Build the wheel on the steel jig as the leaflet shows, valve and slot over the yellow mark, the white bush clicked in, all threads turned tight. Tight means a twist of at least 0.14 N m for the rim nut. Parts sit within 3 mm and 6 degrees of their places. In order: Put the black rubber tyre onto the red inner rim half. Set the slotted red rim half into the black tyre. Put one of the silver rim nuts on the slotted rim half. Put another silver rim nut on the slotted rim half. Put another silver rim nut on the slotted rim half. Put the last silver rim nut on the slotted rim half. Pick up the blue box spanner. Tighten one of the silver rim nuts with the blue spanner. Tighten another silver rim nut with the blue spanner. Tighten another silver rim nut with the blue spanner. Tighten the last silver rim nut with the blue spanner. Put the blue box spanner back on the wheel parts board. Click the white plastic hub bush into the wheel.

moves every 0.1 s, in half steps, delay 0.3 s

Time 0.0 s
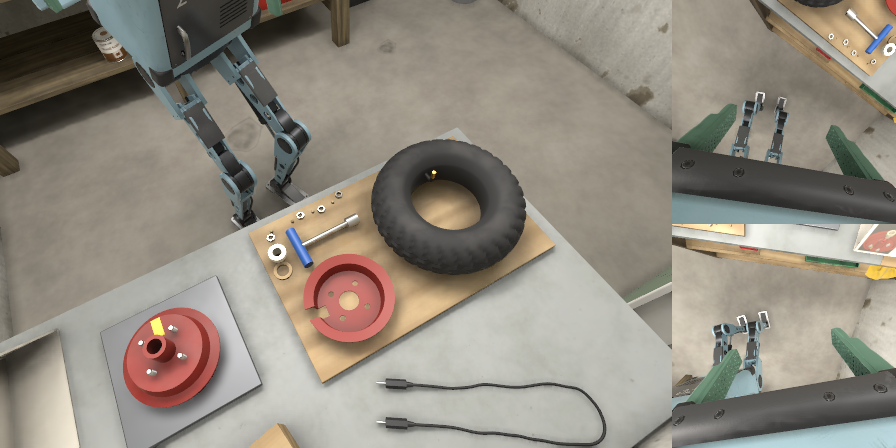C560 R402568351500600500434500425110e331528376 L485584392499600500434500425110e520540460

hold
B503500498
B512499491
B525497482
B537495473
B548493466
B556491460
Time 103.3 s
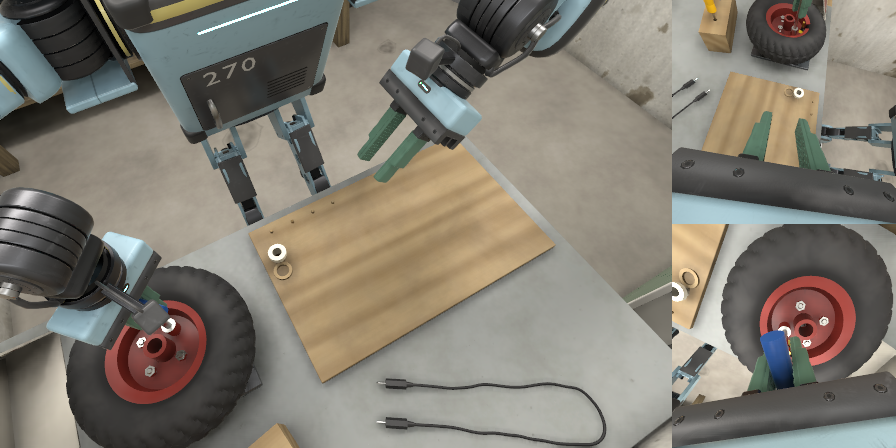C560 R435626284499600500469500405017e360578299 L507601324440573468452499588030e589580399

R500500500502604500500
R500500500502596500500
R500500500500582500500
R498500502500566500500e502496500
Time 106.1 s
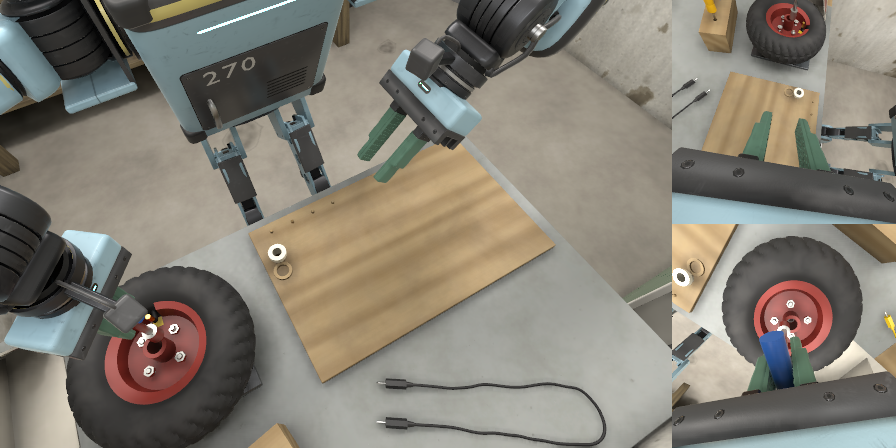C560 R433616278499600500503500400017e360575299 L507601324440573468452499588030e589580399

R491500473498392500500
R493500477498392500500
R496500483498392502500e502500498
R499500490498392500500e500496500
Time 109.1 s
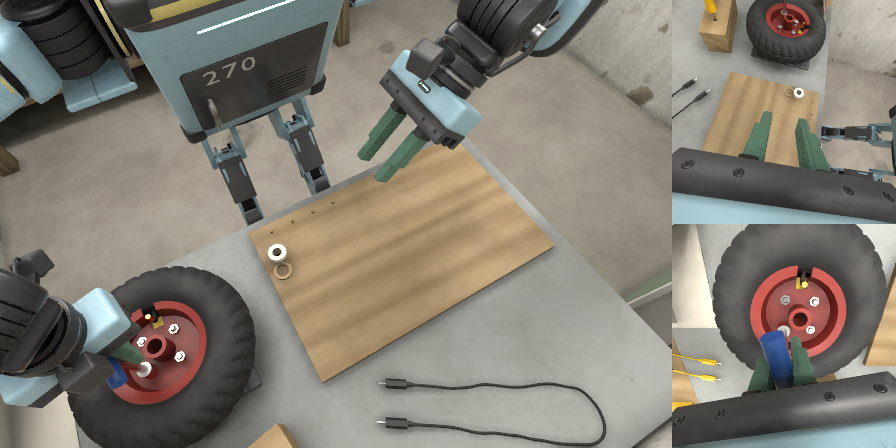C560 R430625269500600501574500567017e360580299 L507601324440573468452499588030e589580399

R500502500
R500504500500506500500
R500504500500542500500
R500502500500584500500
R500500500500606500500e500496500
R500500500500612500500
R500500500500614500500
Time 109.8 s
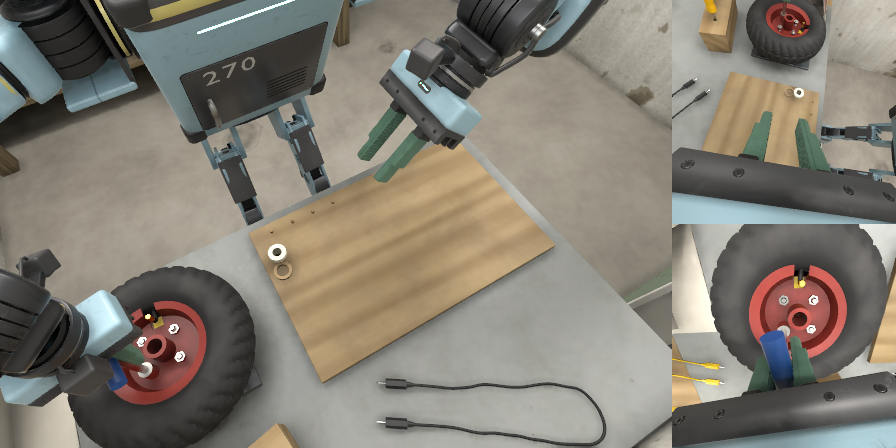C560 R430626269500600501587500550017e360580299 L507601324440573468452499588030e589580399

R500500500500612500500
R500500500500612500500e500494500
R500500500500612500500
R500500500500612500500
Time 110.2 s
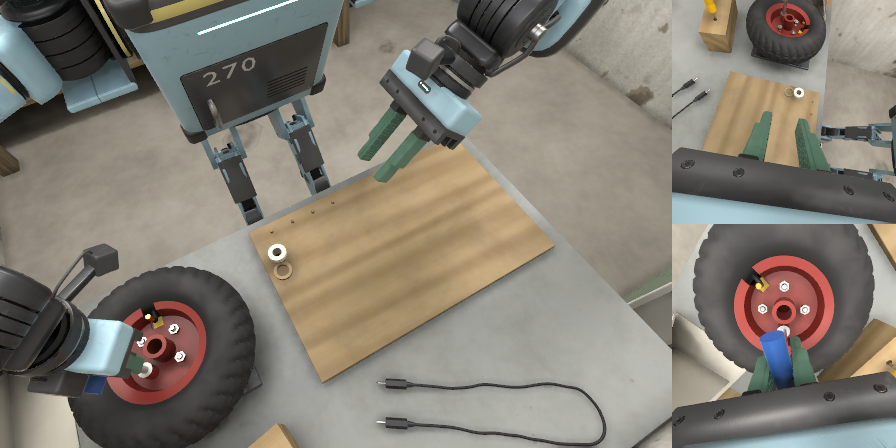C560 R430626269499600500596500470017e359580299 L507601324440573468452499588030e589580399

R500500500500612500500
R500500500500614500500e500496500
R500500500500614498500
R500500500500612498500
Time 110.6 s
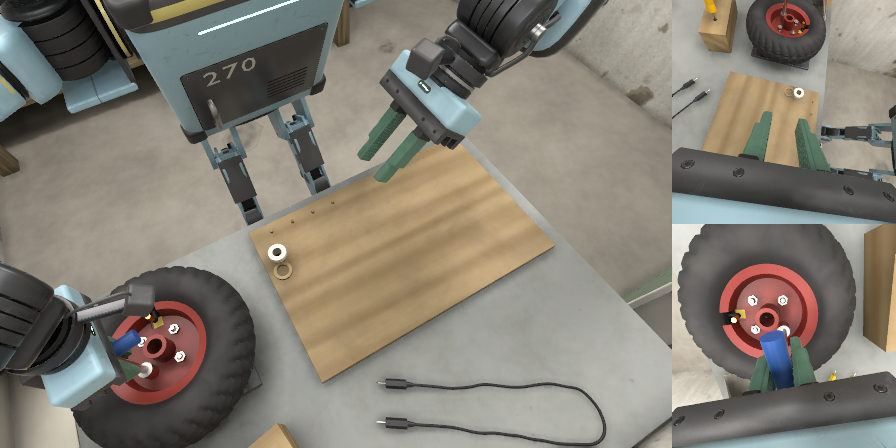C560 R430626269499600499543500410017e360580299 L507601325440573468452499588030e589580399

R500500500500612500500
R502500500500612500500e502496498
R500500500500612500500
R500500500500612498500
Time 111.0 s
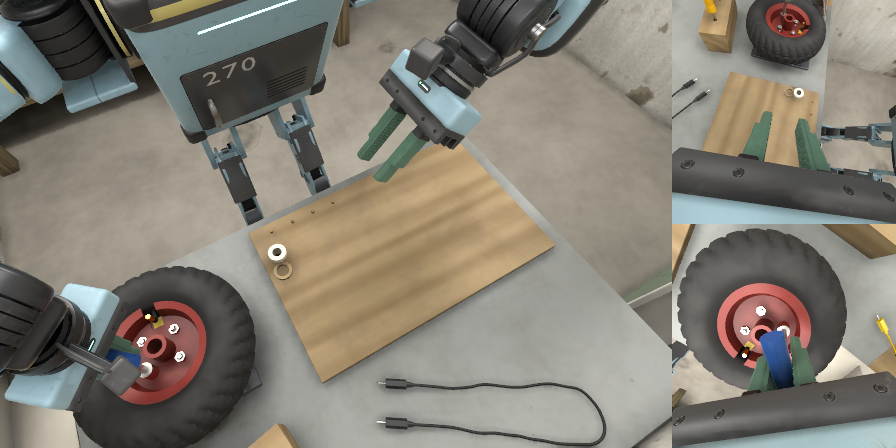C560 R429626269498600500462499408017e360580299 L507601325440573468452499588030e589580399

R500500500500612498500e498496502
R502500500500614500500
R502500500500614500500
R500500500500612498500
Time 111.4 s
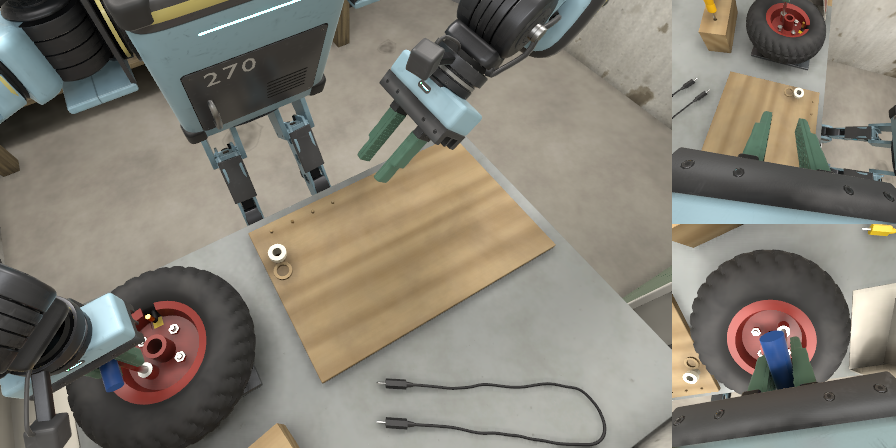C560 R430626269498600501406498466017e360579299 L507601324440573468452499588030e589580399

R500500500500612498500e498496502
R502500500500612500500
R502500500500612500500
R502500500500614498500
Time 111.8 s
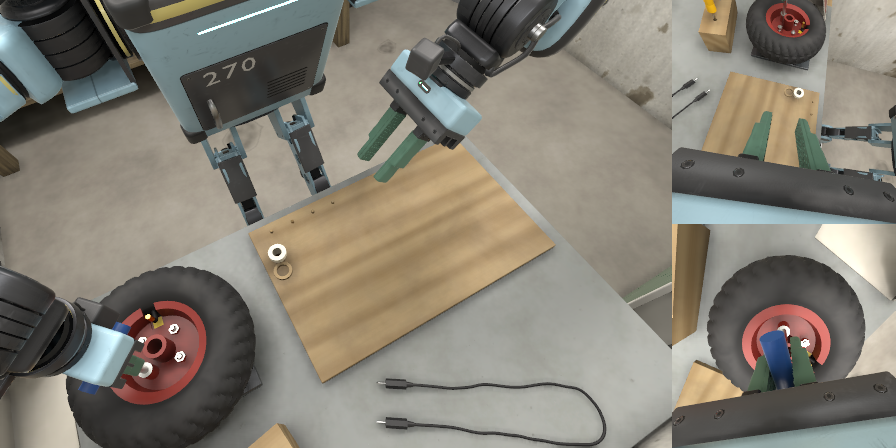C560 R430626269499600501412498547017e360579299 L507601324440573468452499588030e589580399

R500500500500608498500e498496502
R500500500500572498500
R500500500500528500500
hold
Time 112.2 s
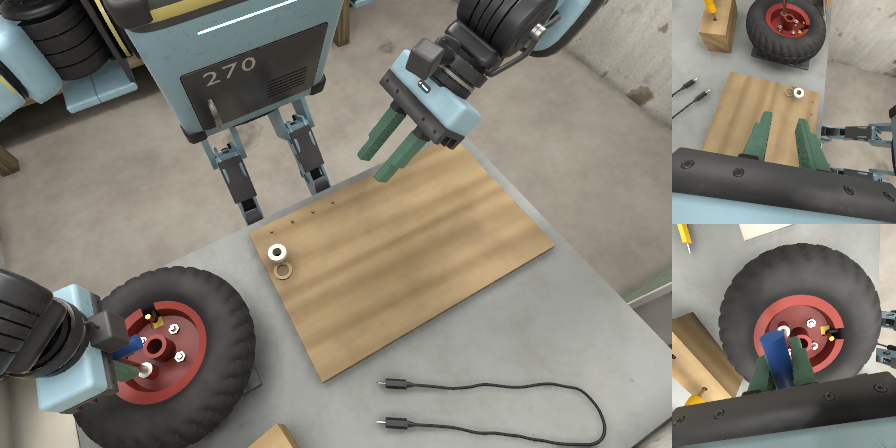C560 R430626269499600501475499597017e360578299 L507601324440573468452499588030e589580399

hold
R500500500500500500540
R500500500500500500540
R500500500500500500540
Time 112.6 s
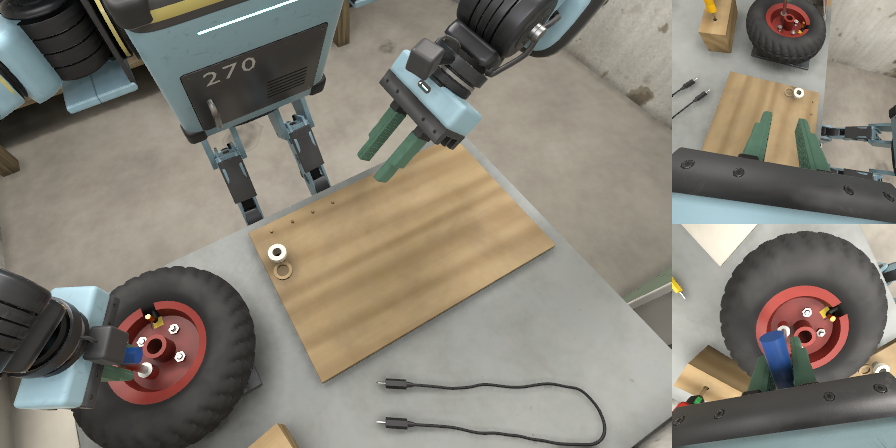C560 R430626269499600501497499600017e360578299 L507601324440573468452499588030e589580399

R500502500500500500530
hold
R500500500
R500500500500494500532
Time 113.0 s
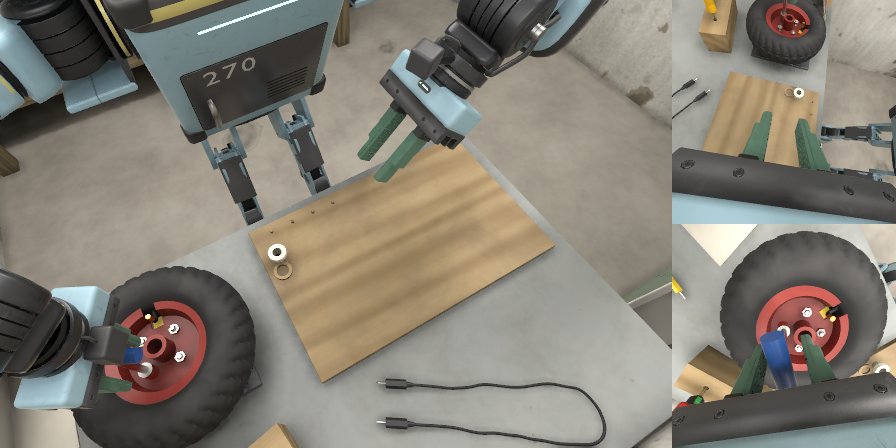C560 R430626269499600501497499600056e360578299 L507601324440573468452499588030e589580399

R500500500500456500500
R500500500500412500500
R500500500498390500500e500498500
R500500500498384500500
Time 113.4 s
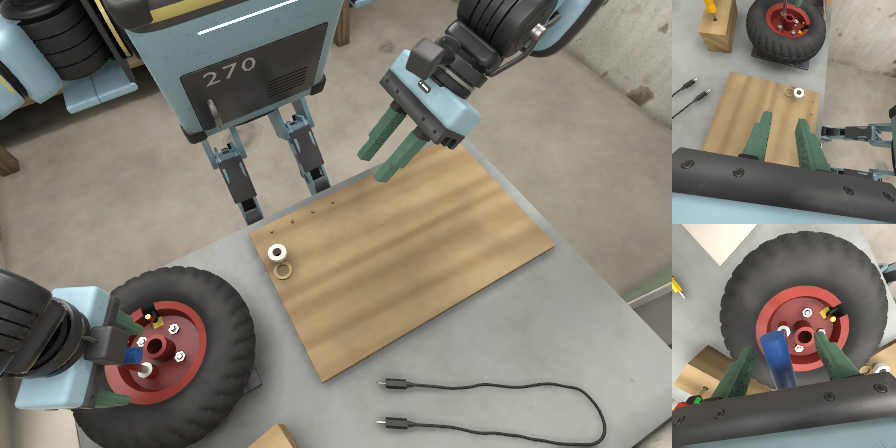C560 R430626269499600501491499600086e360578299 L507601324440573468452499588030e589580399

R500498500498384502500
R500500500500384502500
R500500500500382500500e500500500
R500500500500384500500
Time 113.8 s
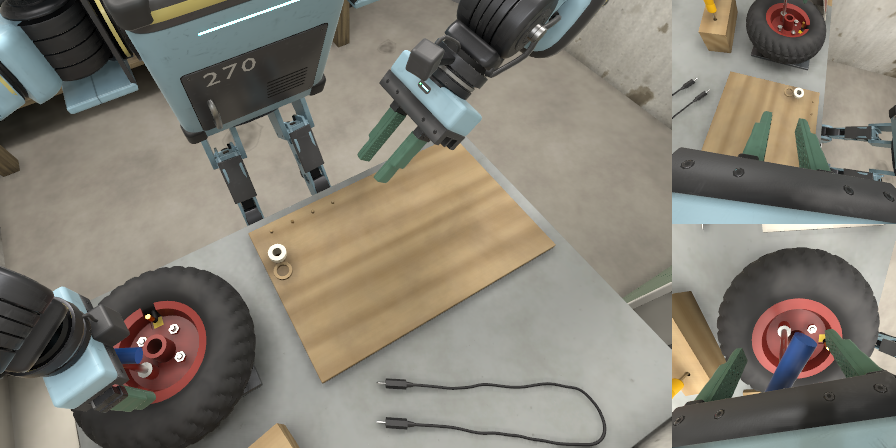C560 R430626269499600500422499563096e360579299 L507601325440573468452499588030e589581399

R500500500500384500500
R500500500500384500500e498498502
R500500498498384500500
R500500500498384500500
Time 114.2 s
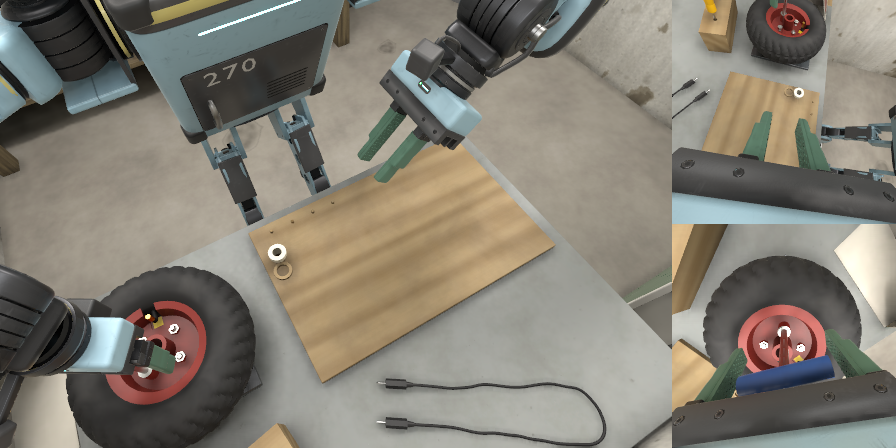C560 R430626269499600500402499481096e360579299 L507601324440573468452499588030e589581399

R500502500500384502500
R500500500500382502500e500494500
R500500500500384500500
R500498500500384500500
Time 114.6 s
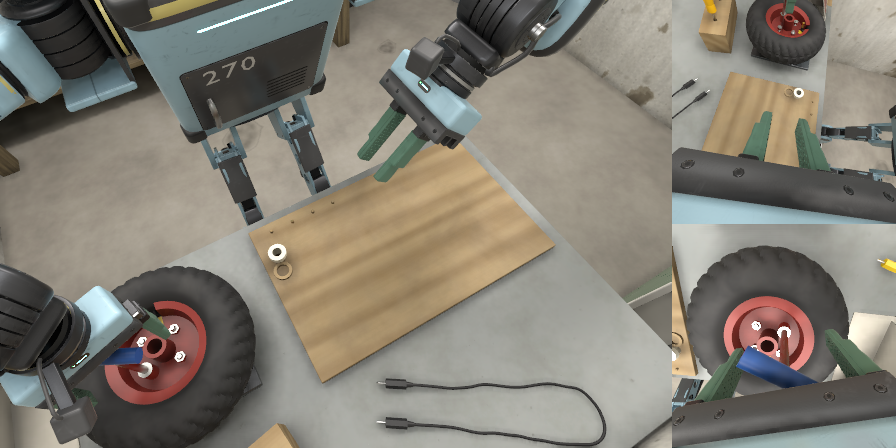C560 R430626269499600500450499413096e360580299 L507601325440573468452499588030e589580399

R500500500500384500500
R500500500500384500500
R500500500500384500500e500498500
R500500500498382500500
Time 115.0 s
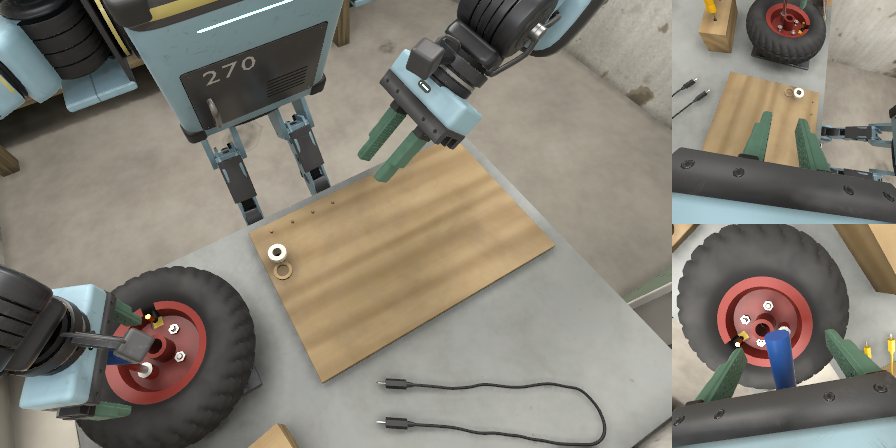C560 R430626269499600500534500406096e360579299 L507601325440573468452499588030e589580399

R500500500498384500500
R500500500500384500500
R500500500500384500500e502500498
R500500500500382500500
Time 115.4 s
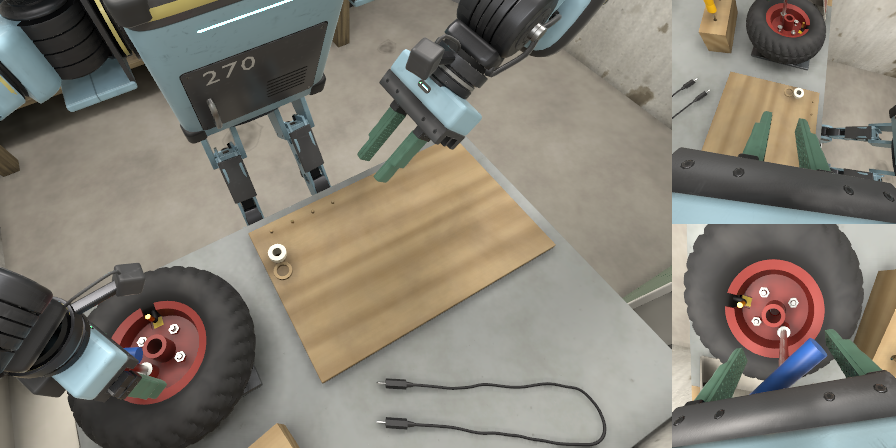C560 R430626269500600500594500465096e359580299 L507601325440573468452499588030e589580399

R500500500500382500500
R500500500498390500460e498496502
R500502500498428500460
R500500500500472500460
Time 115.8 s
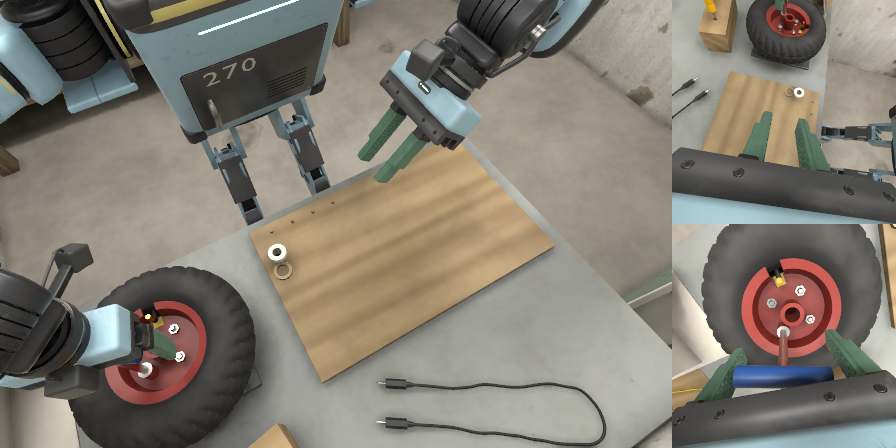C560 R430626269499600501588500548096e360580299 L507601324440573468452499588030e589580399

R500500500502494500460
R500498500500500500460
R500500500500500500460
R500500500500500500469
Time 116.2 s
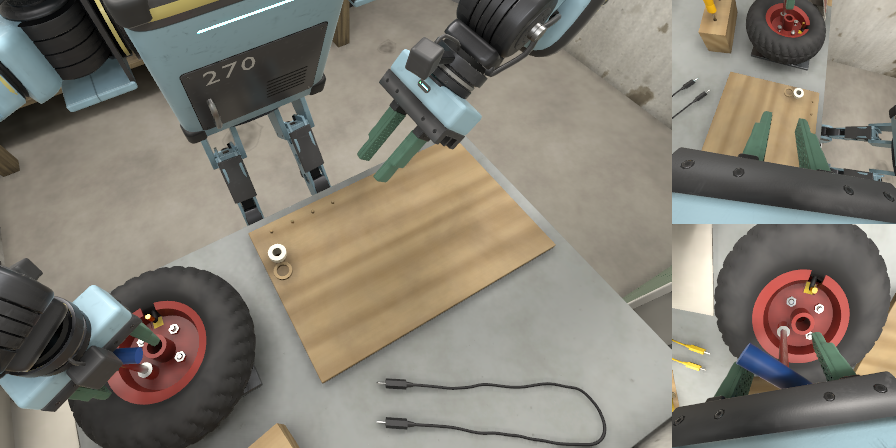C560 R430626269499600501559500581052e360580299 L507601325440573468452499588030e589580399

hold
R500500500500506500500
R500500500500544500500
R500500500500588500500
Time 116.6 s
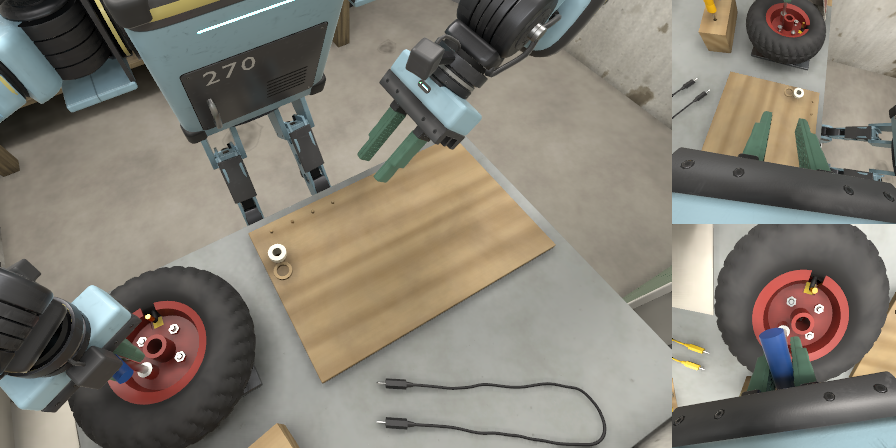C560 R430626269499600501559500581017e360580299 L507601325440573468452499588030e589580399

R500500500500612500500
R500500500500616500500e500494500
R500500502500616500500
R500500502500616500500
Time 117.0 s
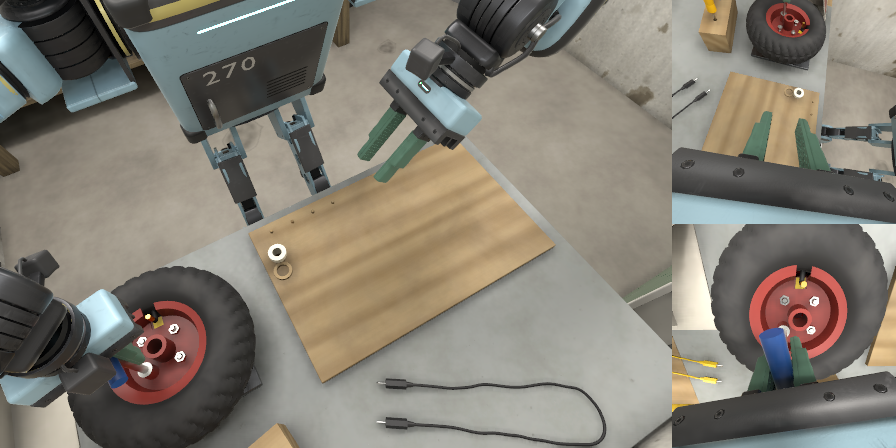C560 R430626269499600501587500549017e360580299 L507601324440573468452499588030e589580399

R500500500502618500500
R500500500502618498500e500498500
R500500502502616498500
R500500502500616500500
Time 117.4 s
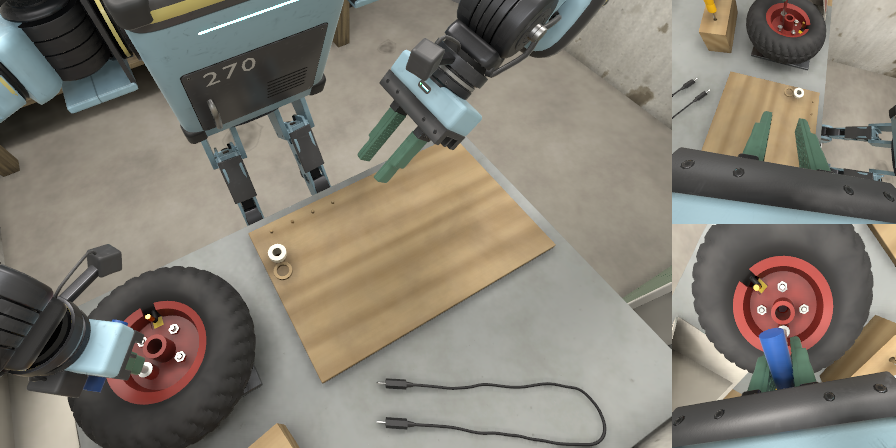C560 R430626269499600500594501466017e360580299 L507601324440573468452499588030e589580399

R502500500502616500500e500496500
R502500500502618500500
R502500500500618500500
R500500500500616498500e500500500
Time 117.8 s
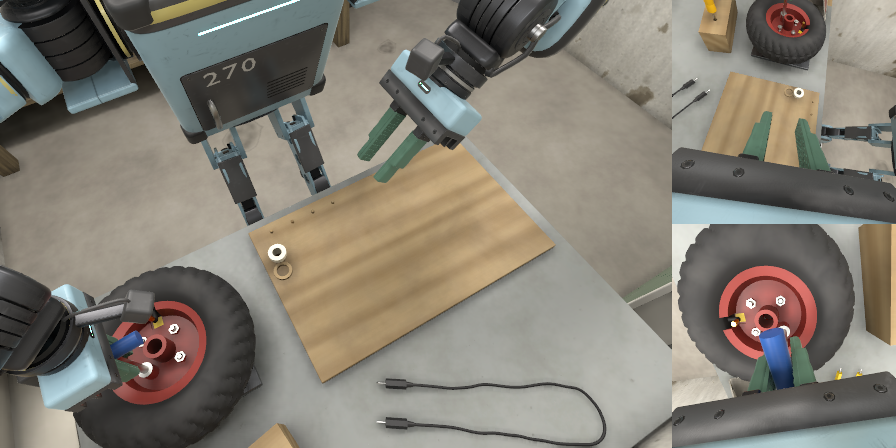C560 R430626269499600499535500406017e359579299 L507601324440573468452499588030e589580399

R500500500500616498500
R500500500500618498500
R502500500500618500500e500494500
R502500500500616500500
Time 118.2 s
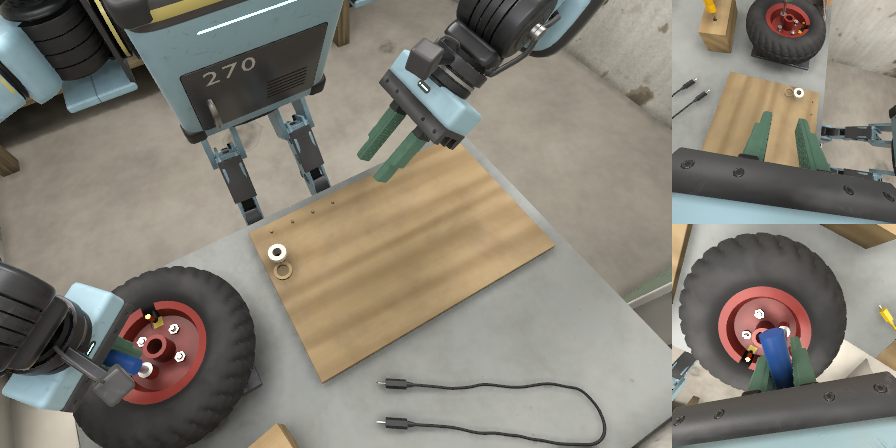C560 R430626269499600500451499413017e360579299 L507601324440573468452499588030e589581399

R500500500500616498500
R500500500500616498500
R500500500500618498500e498496502
R500500500500618500500
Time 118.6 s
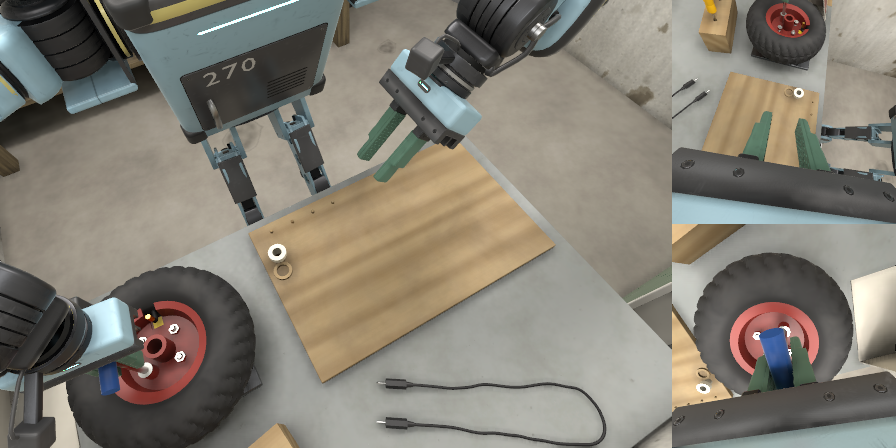C560 R430626269498600500402498480017e360579299 L507601325440573468452499588030e589580399

R500500500500616500500
R500500500500616500500
R500500500500618498500e498494502
R500500500500612498500
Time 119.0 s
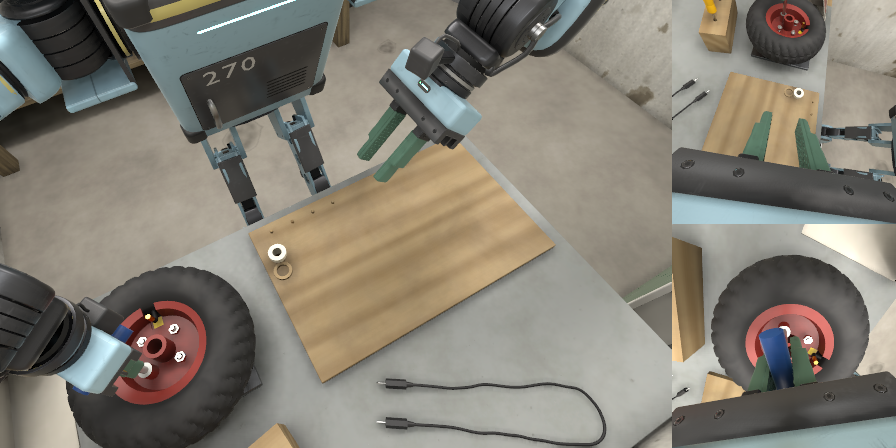C560 R430626269498600500422498562017e360579299 L507601325440573468452499588030e589580399

R500500500500574500500
R502500500500530500500
hold
hold
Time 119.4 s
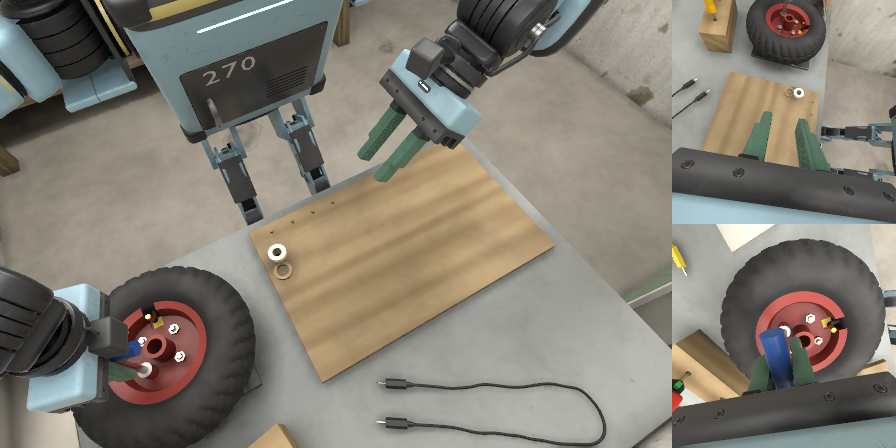C560 R430626269499600501491499600017e360578299 L507601325440573468452499588030e589580399

R500500500500498500540
R500500500500500500540
R500500500500500498540
hold
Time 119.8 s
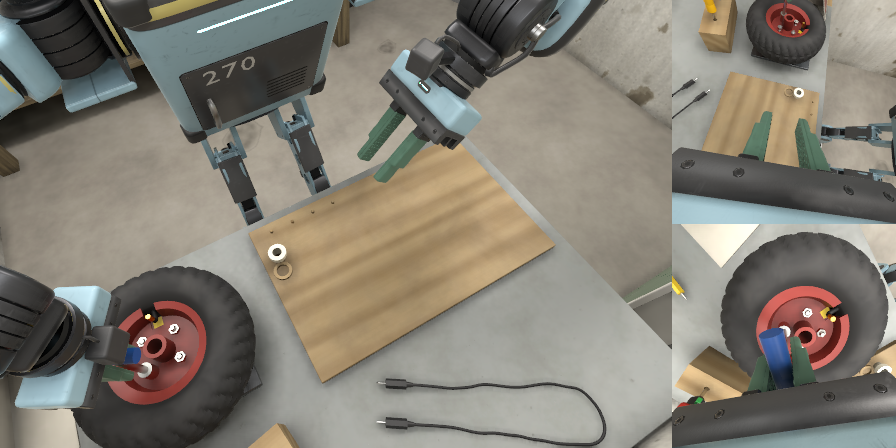C560 R430626269498600501497499600018e360578299 L507601324440573468452499588030e589580399

hold
hold
R500500500500494500532
R500500500500456502500
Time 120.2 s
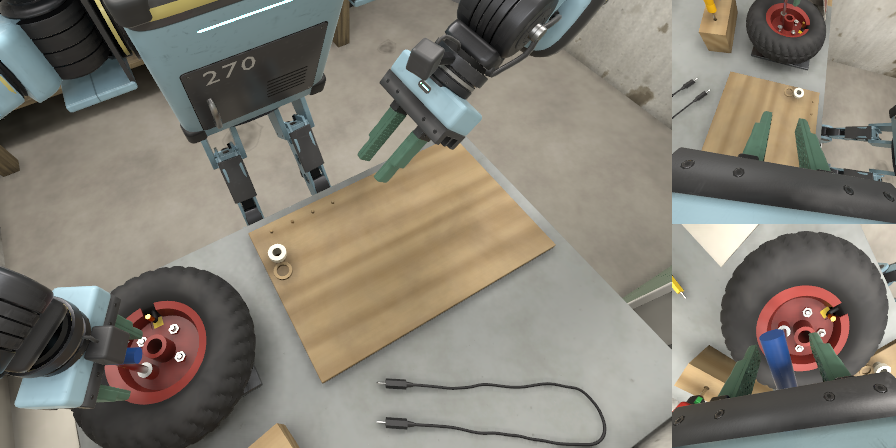C560 R430626269499600501497499600064e360578299 L507601324440573468452499588030e589580399

R500500500500412502500
R500500500500390500500e500496500
R500502500500384500500
R500500500500384500500
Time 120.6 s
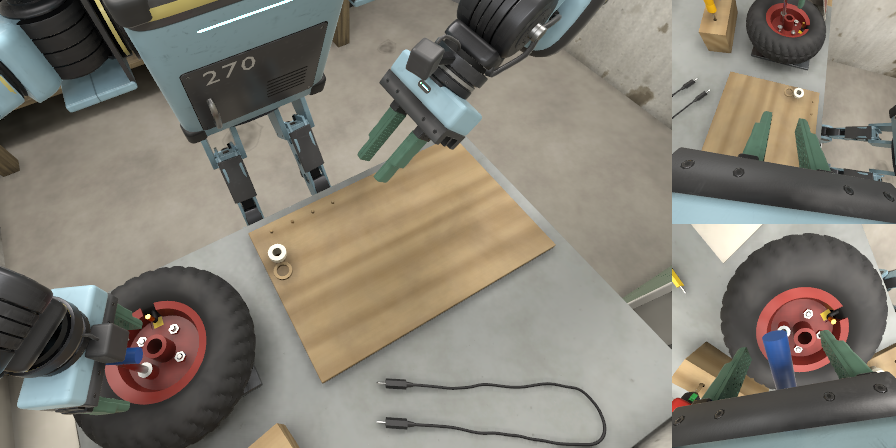C560 R430626269498600501475499597096e360579299 L507601325440573468452499588030e589580399

R500500500500384500500
R500500500500384500500
R500500500500384500500e500496500
R500500500500384500500
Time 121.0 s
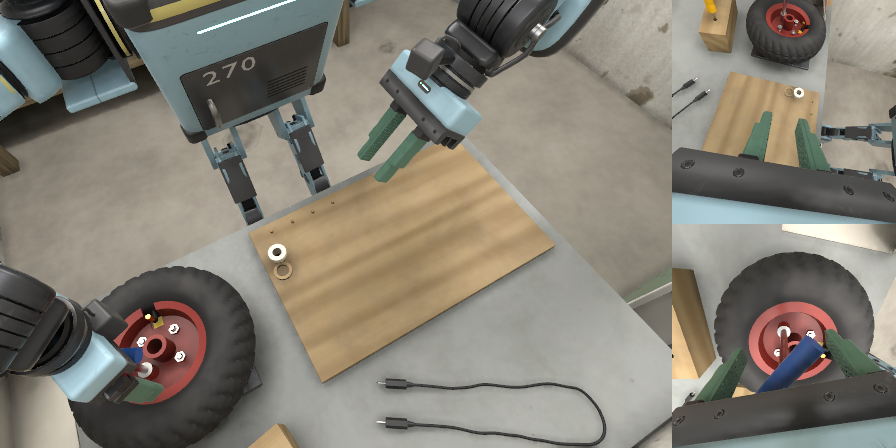C560 R430626269498600500411498545096e360579299 L507601325440573468452499588030e589580399

R500500500500382500500
R500500500500382500500
R500500500498384500500e498498502
R500500500498384500500
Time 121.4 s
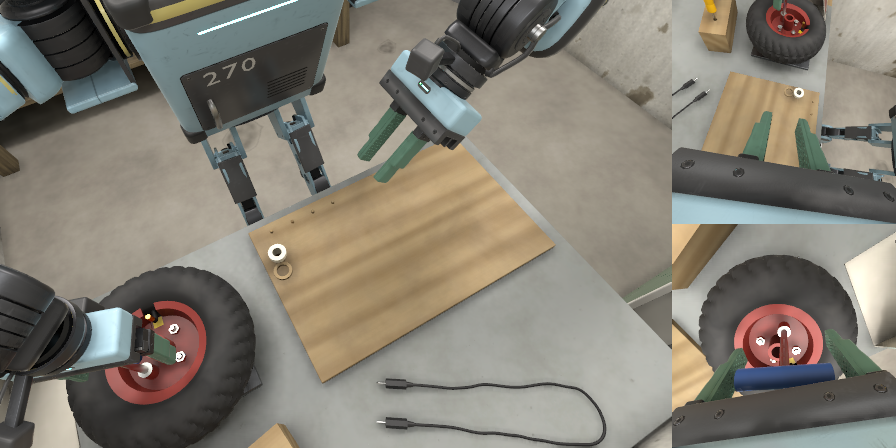C560 R430626269499600500408499461096e360579299 L507601325440573468452499588030e589580399

R500500500500384500500
R500502500500384502500
R502500498500384500500e502498498
R500500500500384500500
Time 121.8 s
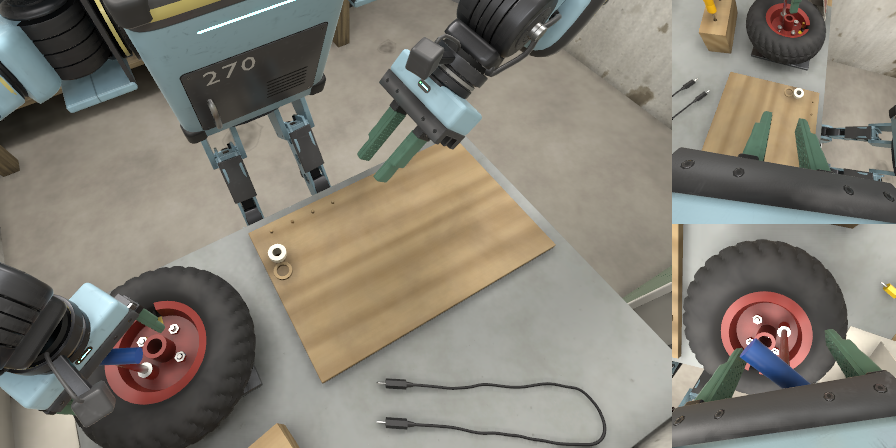C560 R430626269500600500470500405096e359579299 L507601325440573468452499588030e589580399

R500498500498384500500
R500500500498382500500e500500500
R500500500500382500500
R500500500500384500500
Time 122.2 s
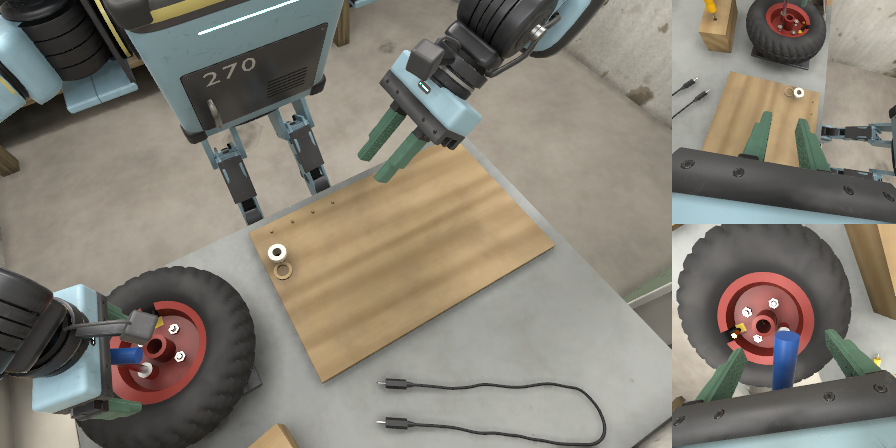C560 R430626269500600500553501415096e359580299 L507601324440573468452499588030e589580399

R500500500500384500500e500500500
R500500500498384500500
R500500500498384500500
R500500500500384500500e500498500
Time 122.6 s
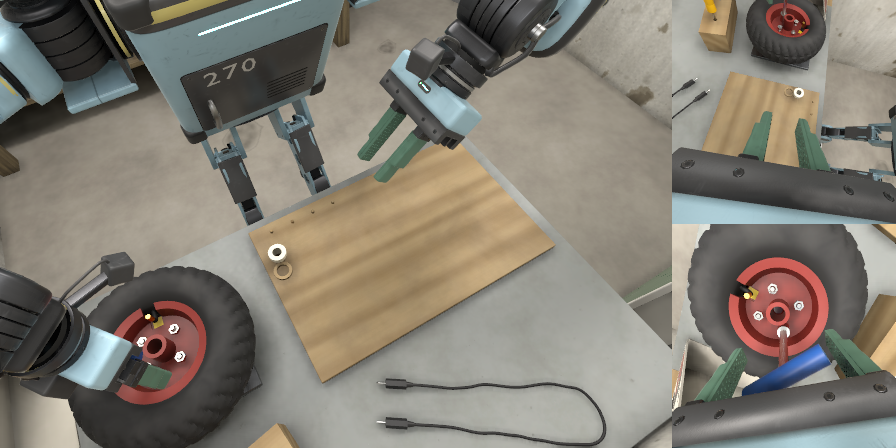C560 R430626269500600501599500486096e360580299 L507601324440573468452499588030e589580399

R500500500500388500460
R500500500500426500460
R500500500500472500460
R500500500500496500460
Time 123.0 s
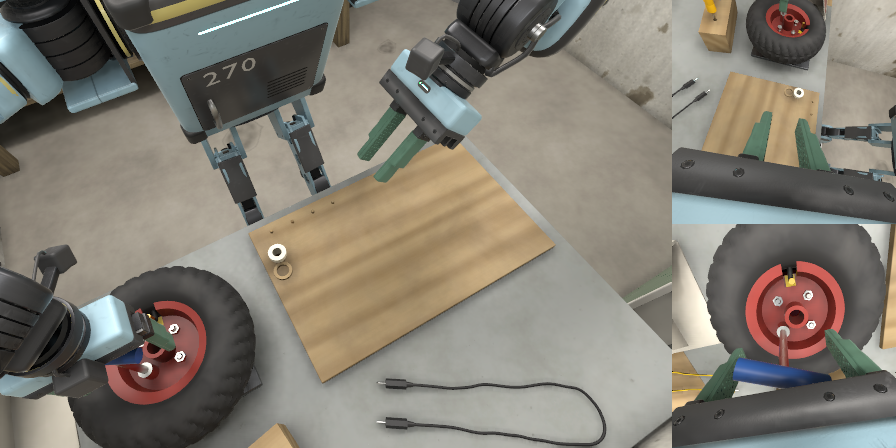C560 R430626269499600501576500565096e360580299 L507601324440573468452499588030e589580399

R500500500500500500460
R498500500500500500460
R498500500500500500490
R500502500500502500479
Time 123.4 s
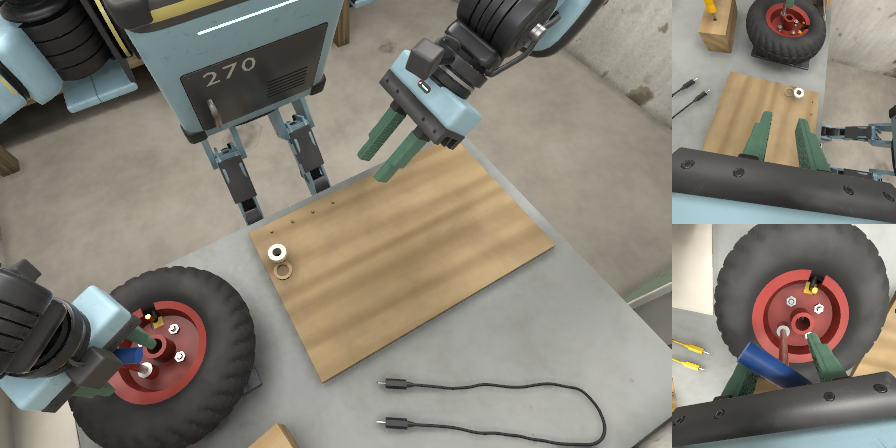C560 R430626269499600501559500581042e360580299 L507601324440573468452499588030e589580399

hold
R500500500
R500500500500504500500
R500500500500542500500
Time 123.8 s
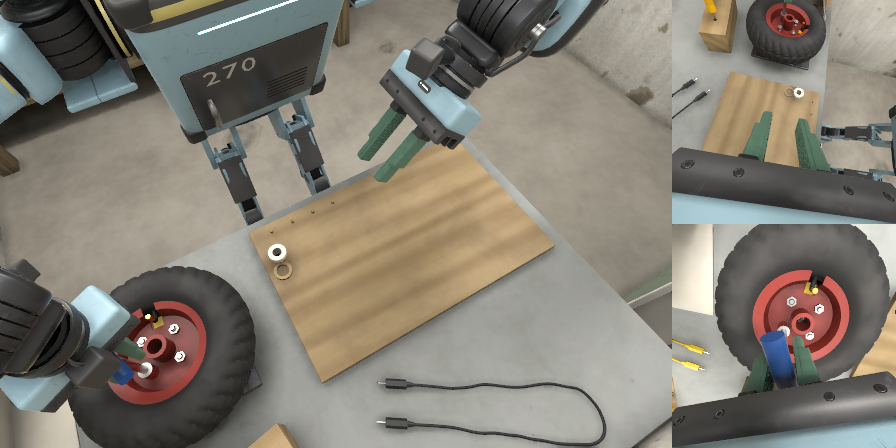C560 R430626269499600501559500581017e360580299 L507601325440573468452499588030e589580399

R500500500500588500500
R500500500500612500500e500496500
R500500500500616500500
R500500502500616500500
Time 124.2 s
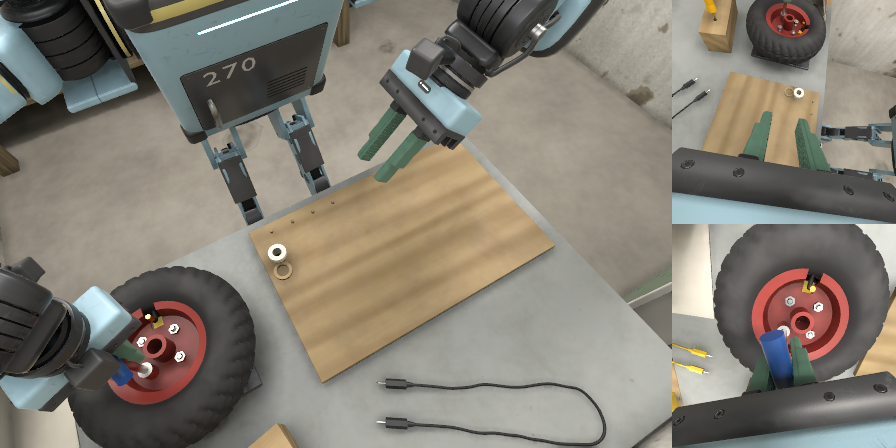C560 R430626269499600501575500566017e360580299 L507601324440573468452499588030e589580399

R500500502502616500500e498496502
R500500500502616500500
R500500500502616500500
R502500500500616500500
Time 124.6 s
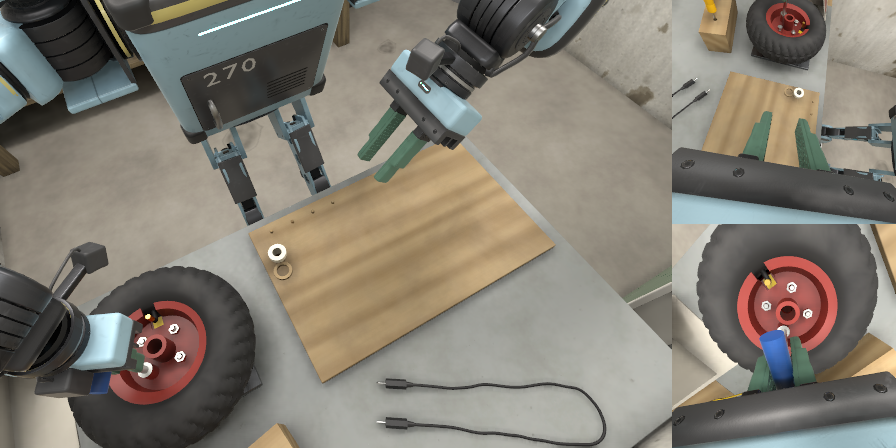C560 R430626269500600500599500486017e359580299 L507601324440573468452499588030e589580399

R502500500500618500500e500494500
R500500500500618498500
R500500500500616498500
R502500500500616500500
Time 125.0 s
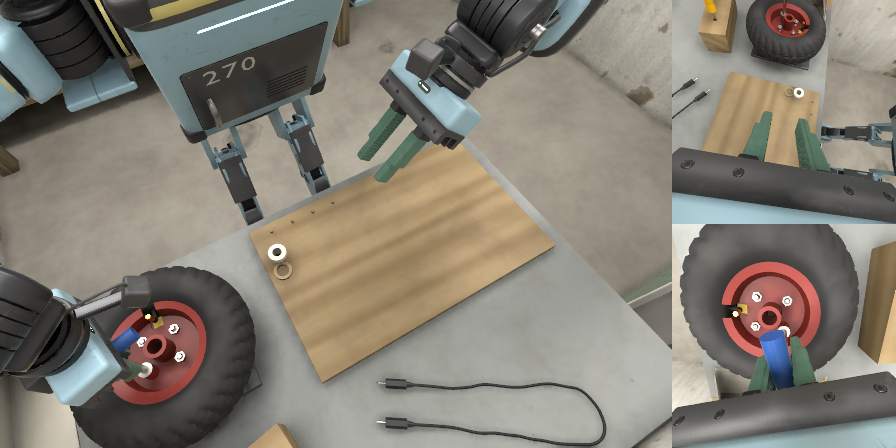C560 R430626269499600500554500416017e360579299 L507601324440573468452499588030e589580399

R502500500502616500500e502496498
R500500500500616498500
R500500500500618498500
R500500500500618498500
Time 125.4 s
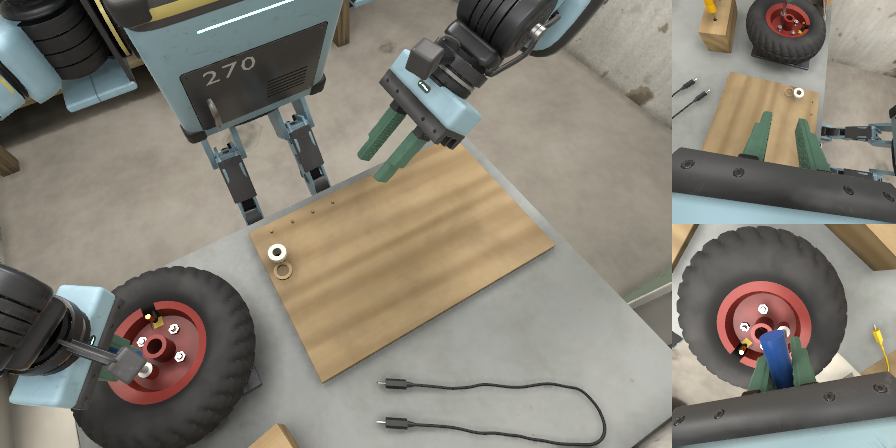C560 R430626269498600500471499404017e360579299 L507601324440573468452499588030e589580399

R502500500500616500500e500494500
R502500500500616500500
R500500500500616498500
R500500500500616498500
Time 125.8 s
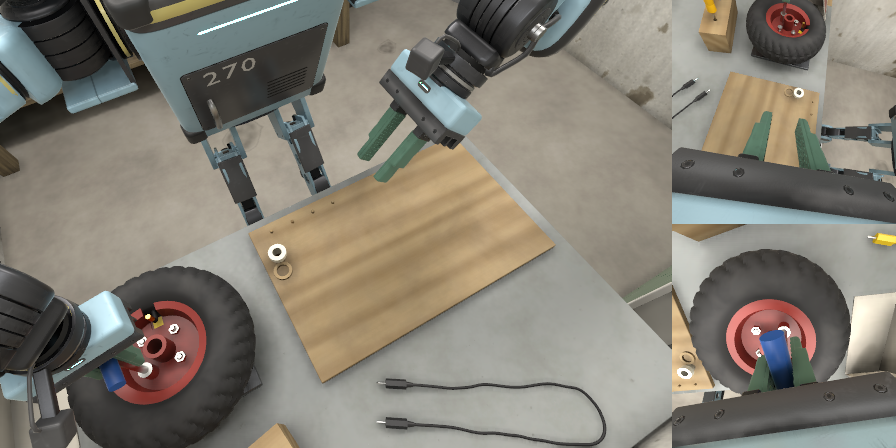C560 R430626269499600500408499460017e360579299 L507601324440573468452499588030e589580399

R500500500500616498500e500498500
R500500500500618500500
R500500500500618500500
R502500500500616500500e500498500
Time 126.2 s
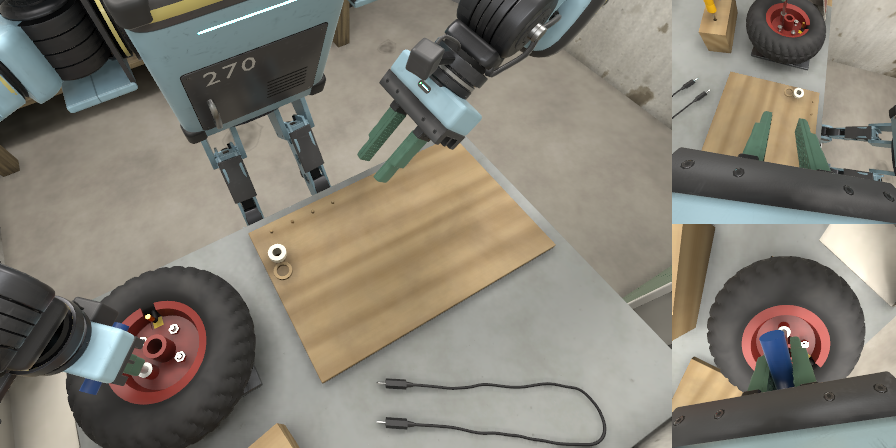C560 R430626269498600500410499544017e360579299 L507601324440573468452499588030e589580399

R500500500500612498500
R500500500500574498500
R500500500500530500500
hold
